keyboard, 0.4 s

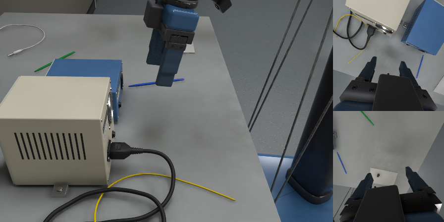R -133 237 1020, 0 100 0, -42 0 91, 94. L -4 290 534, -22 97 -3, -25 -3 97, 66. Camera 449, 2 58 81, 100 -3 0

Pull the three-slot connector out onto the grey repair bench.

L> a6 f8 s74 k3 e10 j12 x12
